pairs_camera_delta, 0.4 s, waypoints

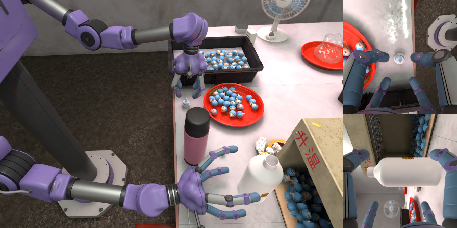R 197 205 623, 98 -16 9, -11 -7 99, 181, tips 0 -101 179, 100 0 179, 0 100 179, -100 0 179. L 70 -107 910, -3 74 67, -76 42 -49, 75, tips 0 47 179, 47 0 179, 0 -48 179, -47 0 179. Camera 730, -4 -64 -76

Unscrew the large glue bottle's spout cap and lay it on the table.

R: position x=-36 y=+2 z=-7 rotation rx=+0.0 ry=-0.3 rz=-0.3 grip=+1 thumb thumb_x=+0 thumb_y=+0 thumb_z=+0 index index_x=+1 index_y=+0 index_z=+0 middle middle_x=+0 middle_y=+1 middle_z=+0 ring ring_x=+0 ring_y=+0 ring_z=+0 | L: position x=+0 y=-8 z=-9 rotation rx=+0.2 ry=-0.3 rz=+0.3 grip=+1 thumb thumb_x=+0 thumb_y=+0 thumb_z=+0 index index_x=+0 index_y=+0 index_z=+0 middle middle_x=+0 middle_y=+0 middle_z=+0 ring ring_x=+0 ring_y=+0 ring_z=+0
